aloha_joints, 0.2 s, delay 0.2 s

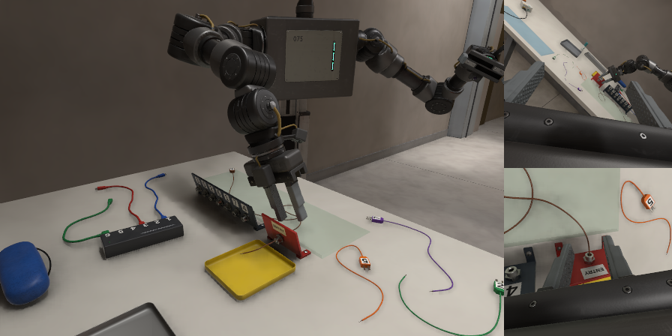R joints 93 36 -111 62 -53 19 2, 695 -337 61, 24 28 -93, 82 45 35, 40. L joints 20 52 11 122 -53 8 -78, 535 303 306, 65 -76 -7, -66 -61 44, 110. Torso joints 688. Base. Camera 1215 -590 363, -89 30 -34, 32 95 0
[0.353, 0.911, 0.197, 2.124, -0.929, 0.132, -1.366, 1.00, 1.631, 0.626, -1.943, 1.081, -0.922, 0.327, 0.041, 0.36, 0.688, 0.000, 0.000, 0.000]

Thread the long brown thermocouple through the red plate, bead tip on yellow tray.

[0.348, 0.909, 0.197, 2.121, -0.928, 0.132, -1.372, 1.00, 1.780, 0.760, -1.919, 1.510, -1.020, 0.039, 0.274, 0.36, 0.690, 0.000, 0.000, 0.000]
